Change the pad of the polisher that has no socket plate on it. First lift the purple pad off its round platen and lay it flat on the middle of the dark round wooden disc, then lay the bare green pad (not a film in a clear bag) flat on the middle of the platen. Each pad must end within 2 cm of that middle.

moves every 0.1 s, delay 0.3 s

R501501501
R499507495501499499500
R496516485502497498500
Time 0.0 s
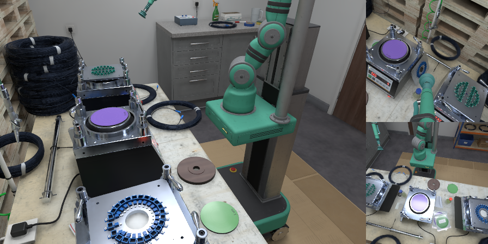C531 R464542511445573460421470553040e601509521

R493524476505496495500
R492527472509495492500
R491528471512495491500
R491527471514496492500
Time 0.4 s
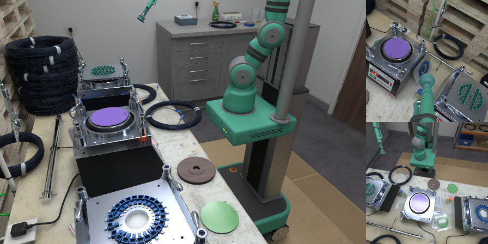C531 R462546506448576460419471550040e600509523

R491528469515496493500
R491530466515496493500
R490532463512495494500
R490533461508494497500
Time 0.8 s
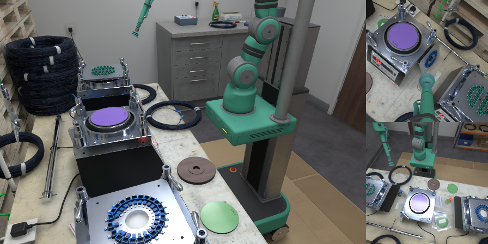C531 R457558492461588474412473539040e587506529

R491533461504493499500
R491532461501492501500
R490532461499492501500
R490531460498492502500
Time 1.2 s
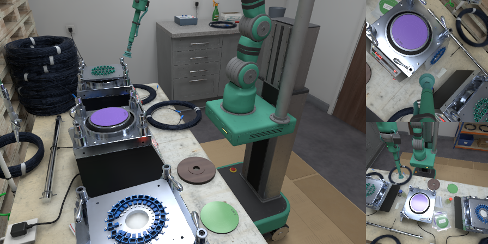C531 R452572476470594487407474527040e570505526

R490532460498493502500
R491531461498493502500
R492528465499493502500
R494521473499495502500
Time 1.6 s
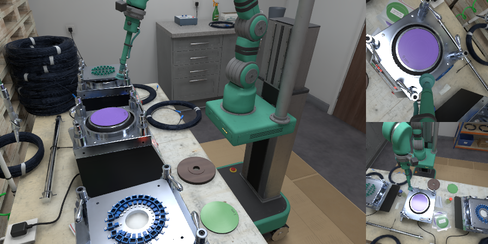C531 R447586458470594484405473516040e559507520

R497514482499496502500
R499506493
R501501499
hold
